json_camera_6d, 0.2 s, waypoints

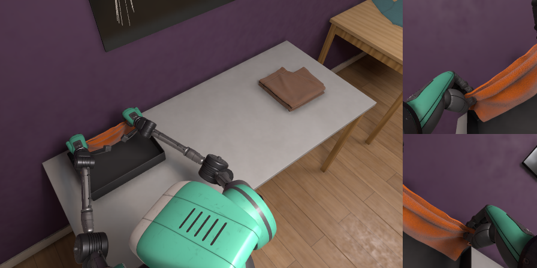R -358 -62 1445, -33 21 92, -54 -84 -1, 2, tips 15 34 124, 22 53 126, 3 50 127, -13 48 122, -28 49 110. L -541 47 1371, -26 17 95, 45 89 -4, 2, tips 17 -38 124, 22 -55 127, 1 -53 127, -13 -47 122, -27 -49 109. Base. Camera 1279, 0 -60 -80
{"right": {"position": [-0.358, -0.062, 1.445], "rotation": [-0.775, 0.497, -0.391, -0.538, -0.843, -0.006], "gripper": 0.002, "thumb": [0.015, 0.034, 0.124], "index": [0.022, 0.053, 0.126], "middle": [0.003, 0.050, 0.127], "ring": [-0.013, 0.048, 0.122], "little": [-0.028, 0.049, 0.110]}, "left": {"position": [-0.541, 0.047, 1.371], "rotation": [0.854, -0.422, 0.305, 0.453, 0.891, -0.038], "gripper": 0.002, "thumb": [0.017, -0.038, 0.124], "index": [0.022, -0.055, 0.127], "middle": [0.001, -0.053, 0.127], "ring": [-0.013, -0.047, 0.122], "little": [-0.027, -0.049, 0.109]}, "base": [0.000, 0.000, 0.000]}

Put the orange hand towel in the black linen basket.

{"right": {"position": [-0.363, -0.061, 1.460], "rotation": [-0.780, 0.492, -0.387, -0.532, -0.846, -0.002], "gripper": 0.000, "thumb": [0.021, 0.079, 0.100], "index": [0.017, 0.024, 0.111], "middle": [0.006, 0.035, 0.118], "ring": [-0.013, 0.047, 0.121], "little": [-0.028, 0.049, 0.110]}, "left": {"position": [-0.546, 0.049, 1.386], "rotation": [0.854, -0.422, 0.305, 0.453, 0.891, -0.038], "gripper": 0.000, "thumb": [0.021, -0.081, 0.099], "index": [0.018, -0.025, 0.112], "middle": [0.006, -0.037, 0.118], "ring": [-0.013, -0.048, 0.121], "little": [-0.028, -0.050, 0.109]}, "base": [0.000, 0.001, 0.000]}
